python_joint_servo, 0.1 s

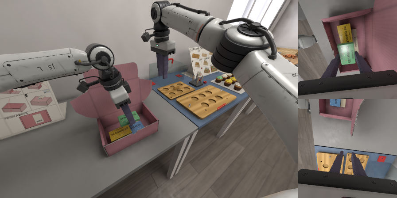R joints 113 14 -101 33 98 -106 -85, 620 -248 223, 4 -13 -99, 97 22 0, 30. L joints 106 13 -94 85 -72 80 -8, 468 -34 119, 2 -20 -98, 98 19 -1, 54. Torso joints 296. Base. Camera 153 -25 440, 77 -24 -60, -29 -96 0
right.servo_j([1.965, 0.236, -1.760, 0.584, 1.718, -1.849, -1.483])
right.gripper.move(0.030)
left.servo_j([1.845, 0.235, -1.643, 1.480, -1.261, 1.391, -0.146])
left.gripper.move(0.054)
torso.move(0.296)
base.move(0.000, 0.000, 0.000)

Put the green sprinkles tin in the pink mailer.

right.servo_j([1.966, 0.236, -1.760, 0.586, 1.718, -1.850, -1.482])
left.servo_j([1.836, 0.102, -1.643, 1.335, -1.276, 1.383, -0.122])
left.gripper.move(0.043)
